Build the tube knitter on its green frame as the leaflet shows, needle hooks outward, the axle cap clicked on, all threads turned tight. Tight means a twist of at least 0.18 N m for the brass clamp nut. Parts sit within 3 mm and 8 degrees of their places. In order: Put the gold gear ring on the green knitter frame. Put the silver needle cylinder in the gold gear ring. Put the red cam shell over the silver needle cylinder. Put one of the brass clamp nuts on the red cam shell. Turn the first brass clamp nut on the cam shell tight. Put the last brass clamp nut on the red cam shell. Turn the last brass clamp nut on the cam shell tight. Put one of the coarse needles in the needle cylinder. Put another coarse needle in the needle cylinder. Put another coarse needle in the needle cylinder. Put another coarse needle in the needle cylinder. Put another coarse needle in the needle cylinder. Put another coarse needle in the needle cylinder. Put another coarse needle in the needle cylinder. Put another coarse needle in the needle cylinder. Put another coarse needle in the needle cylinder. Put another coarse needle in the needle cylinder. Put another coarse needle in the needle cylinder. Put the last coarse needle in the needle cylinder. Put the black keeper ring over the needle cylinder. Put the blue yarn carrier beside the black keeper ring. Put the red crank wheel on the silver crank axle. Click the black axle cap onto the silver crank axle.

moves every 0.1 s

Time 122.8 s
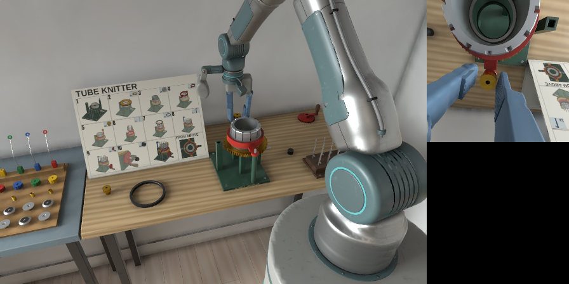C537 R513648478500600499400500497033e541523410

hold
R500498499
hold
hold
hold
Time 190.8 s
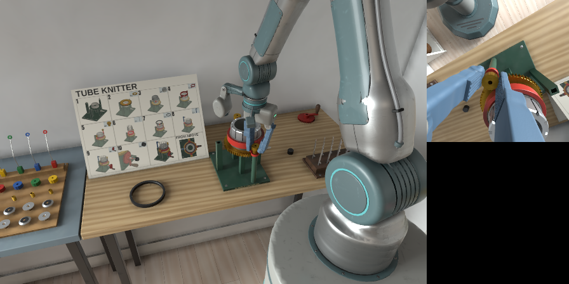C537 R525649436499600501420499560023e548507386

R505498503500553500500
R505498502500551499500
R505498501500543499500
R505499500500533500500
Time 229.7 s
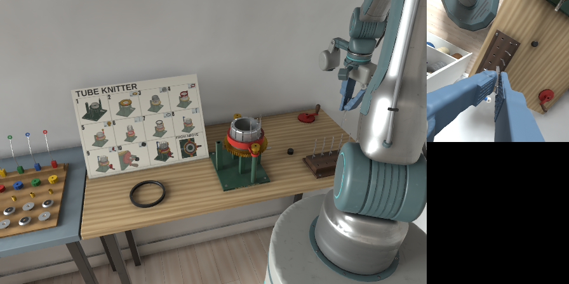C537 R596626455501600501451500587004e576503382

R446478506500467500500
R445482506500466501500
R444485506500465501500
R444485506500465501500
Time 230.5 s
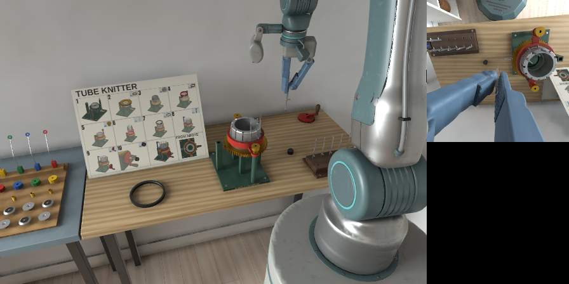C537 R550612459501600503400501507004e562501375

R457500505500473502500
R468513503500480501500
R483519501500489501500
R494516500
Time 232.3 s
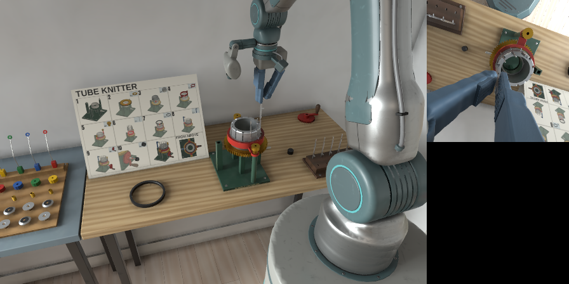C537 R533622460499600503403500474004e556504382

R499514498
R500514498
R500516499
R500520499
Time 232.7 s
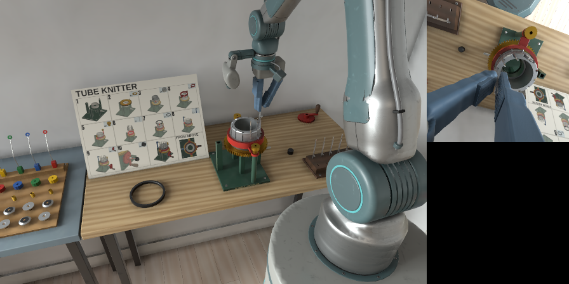C537 R533629459499600503403500474004e555505386

R500523499
R501523499
R501519499
R501515498
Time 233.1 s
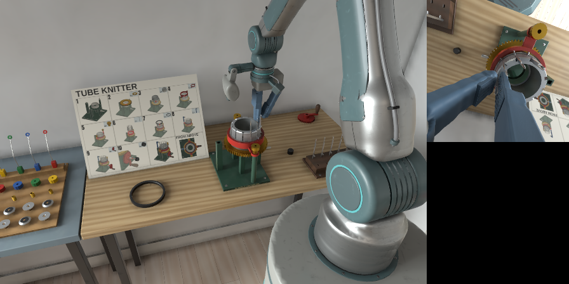C537 R533638460499600503403500474004e553508391

R500508498
hold
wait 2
R501499499500500500511
hold
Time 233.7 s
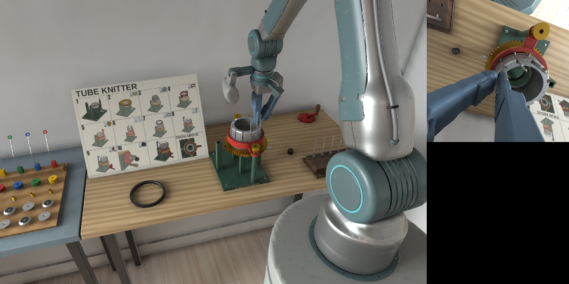C537 R533640459499600503403500474004e553509392

hold
hold
R500495499
R499490499
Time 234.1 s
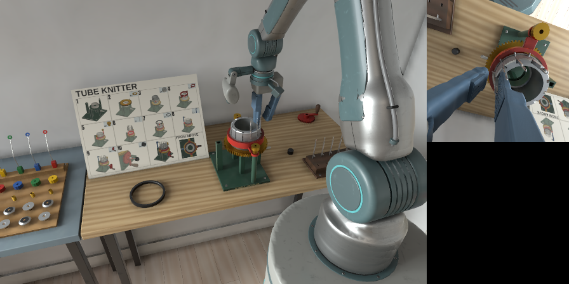C537 R533639459499600503403500474017e553509392

R499479499
R500467499
R508462499500504500500
R521468498500512500500
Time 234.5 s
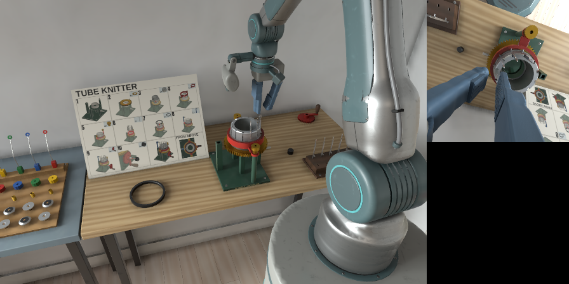C537 R533628459499600503403500476017e555505385

R536483497500520500500
R547499497499525500500
R553509496499528500500
R555512496500530500500
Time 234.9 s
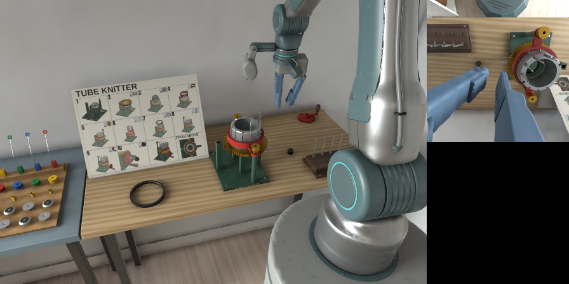C537 R551626459500600502401499510017e562503383

R555512495500531499500
R555512495499531499500
R555513496499531499500
R555513496500531499500
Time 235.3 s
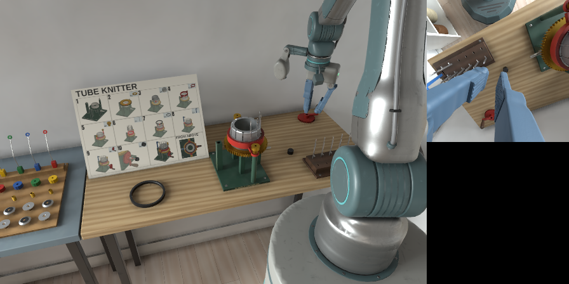C537 R574631458500600501415499553017e569504386

R555513496500530499500
R555513496500530499500
R555513496500530499500
R554513496500530499500
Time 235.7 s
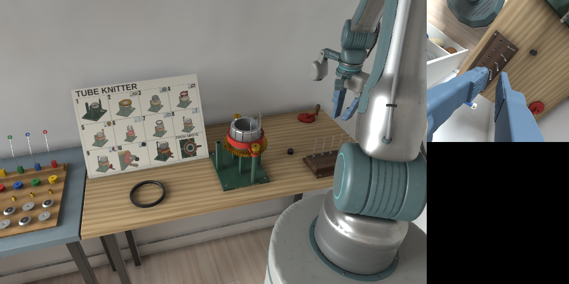C537 R598637458500600501446500584017e579507391

R547519496500527499500
R536529497500521499500
R522537499500513499500
R509540499
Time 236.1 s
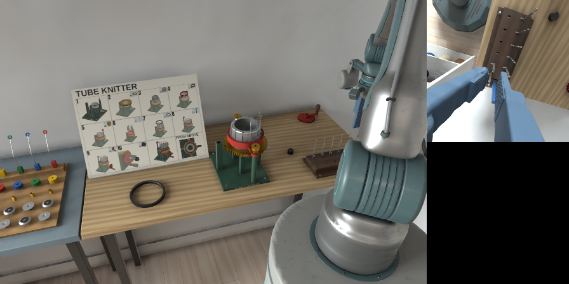C537 R614648457500600500475500597017e589514398

R501538498
R499532497
R499525497
R500518497
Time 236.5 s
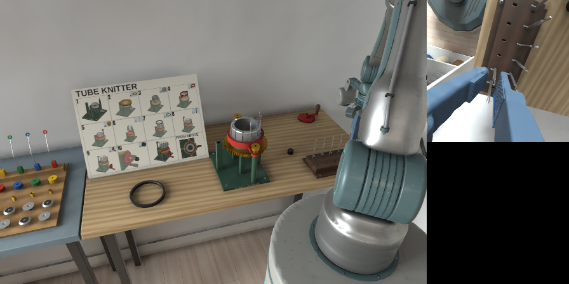C537 R614663457500600500476500597017e592520407

R500511498
R499504498
hold
hold
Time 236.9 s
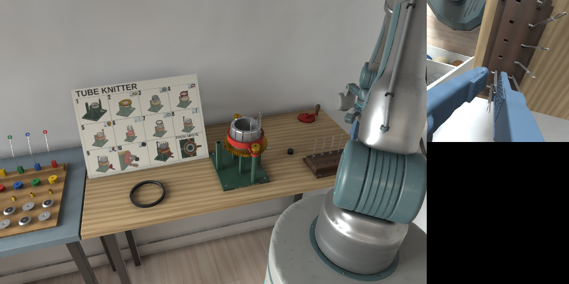C537 R614666456500600500476500597017e593522408

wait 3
R498498500
hold
hold
R499499499
hold
hold
R499499498
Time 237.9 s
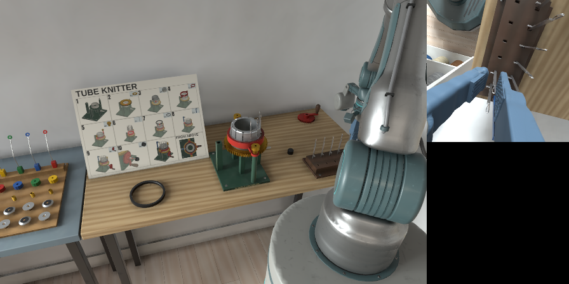C537 R614666456500600500475500597017e593522408

R499499497500500500483
hold
hold
hold
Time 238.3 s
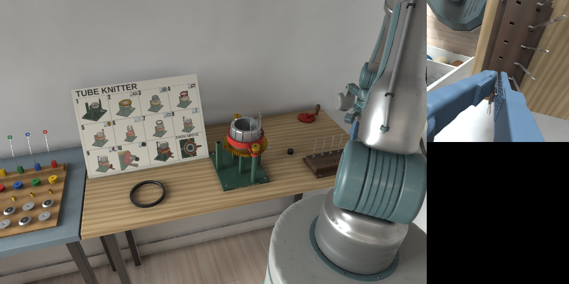C537 R614666456500600500475500597004e593522408

R500497499
R500491499
R499483500
R499468500
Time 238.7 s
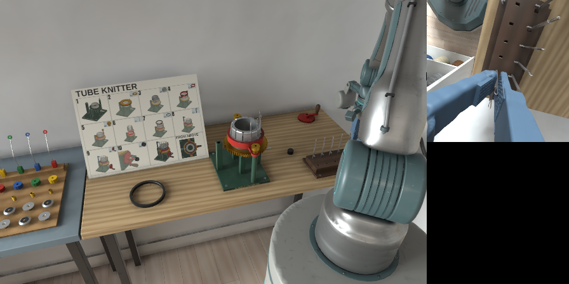C537 R614664456500600500475500597004e592520406

R498454500
R495442500500498500500
R490438501500494500500
R480441503499485500500
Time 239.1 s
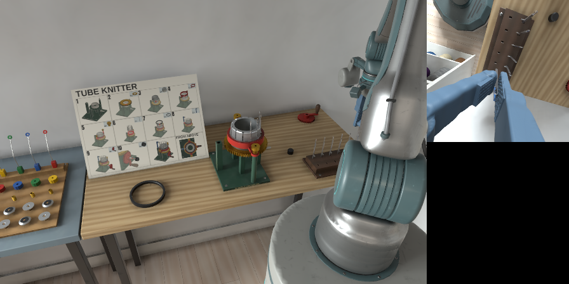C537 R612641456501600501472499596004e586510393

R469449505499477501500
R458463506499470501500
R450475507499465501500
R446482508499462501500
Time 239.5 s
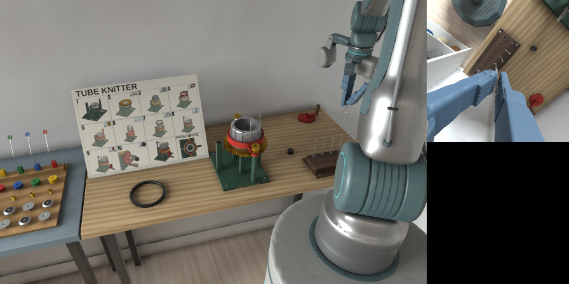C537 R596624458501600500436501577004e576504384

R446485508499461502500
R446486508500460502500
R446487508500460502500
R446487508499460501500
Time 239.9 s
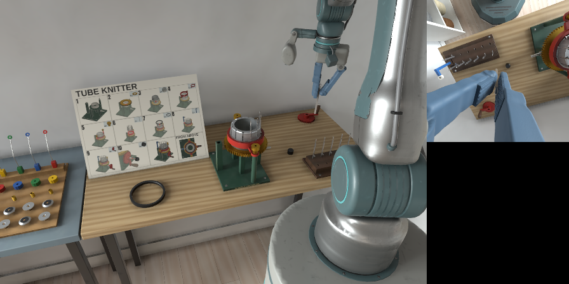C537 R574618461500600499405501530004e569503382

R447487508499461501500
R446487508499461502500
R447487508499461502500
R448487508499461501500
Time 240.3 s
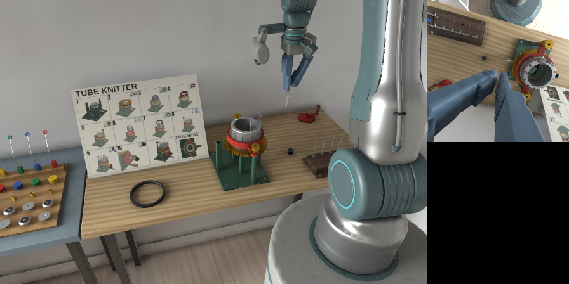C537 R551613464501600498404500473004e562503382

R450489507499463501500
R458500506499469501500
R470513504500477501500
R484519502500487501500
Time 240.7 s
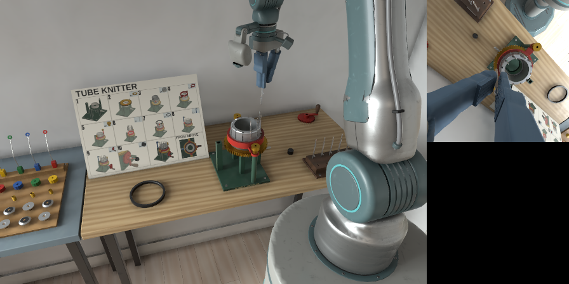C537 R533613466502600497425500433004e555506387

R495516500
R501509499
hold
hold
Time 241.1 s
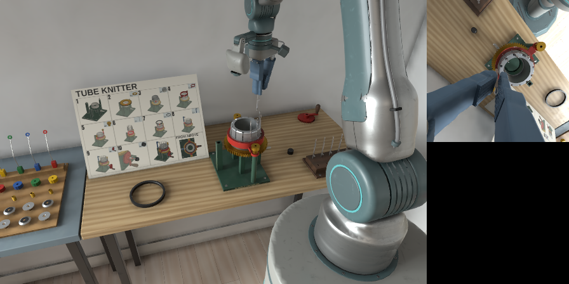C537 R532618467502600497428499430004e554507389

hold
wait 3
R502499498
hold
hold
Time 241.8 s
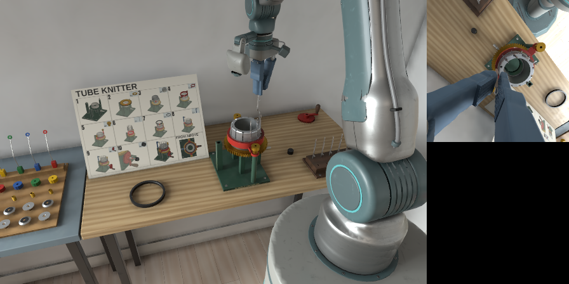C537 R532618466502600497428499431004e554507389

hold
R498502496
R495507493
R495512493
R497514494
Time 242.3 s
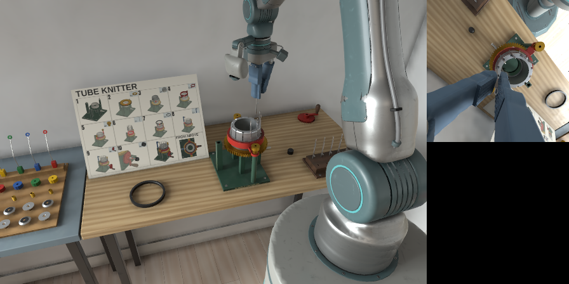C537 R531621465502600497428499431004e554507389

R499515497
R500514498
R501517498501500500500
R501520498
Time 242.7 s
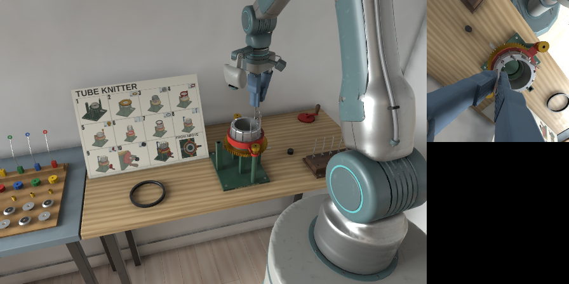C537 R530627464502600497428499431004e552508392

R500522499
R500523499
R501520499500500500500
R501515499
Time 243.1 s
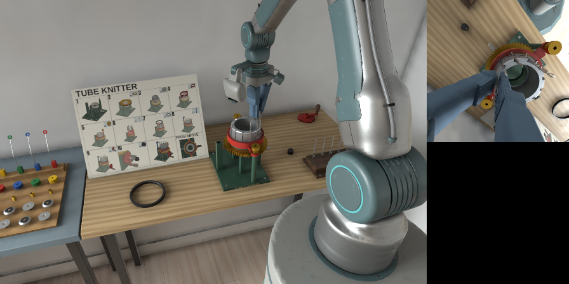C537 R530638464502600498428500430004e551511396

R501507499
hold
hold
R501499499500500500511
hold
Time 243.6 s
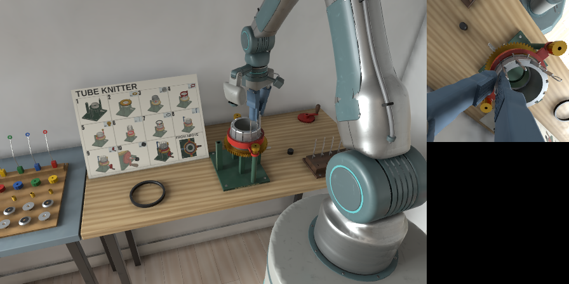C537 R530640464502600498428500430004e550512398

hold
hold
hold
hold
R501496498
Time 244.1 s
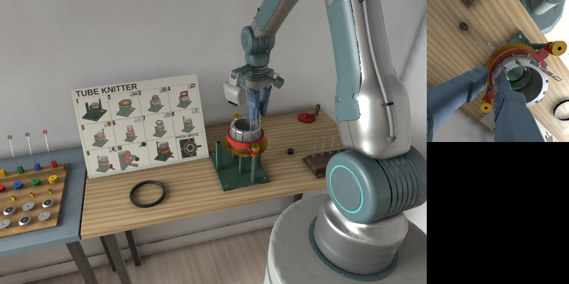C537 R530640464502600498428500430017e550512398

R500490498
R499478498
R500465498
R508461498500505500500
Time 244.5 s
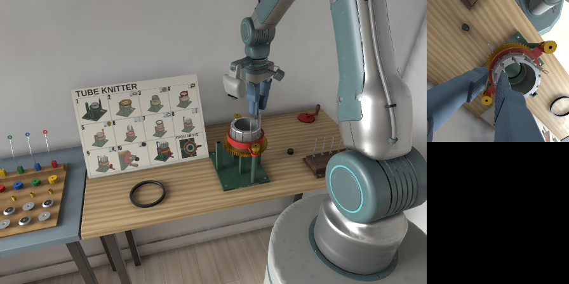C537 R530632463502600498428500430017e552509393

R522468497500514500500
R536483497500523500500
R546498496500530500500
R552508495500533500500
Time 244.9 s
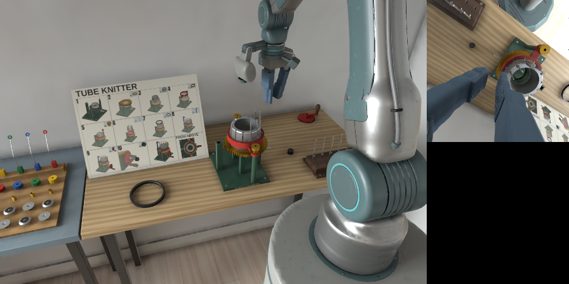C537 R543624463501600498411500455017e558506388

R553511495501534499500
R553511494501535499500
R553510494501535499500
R553510495500535499500
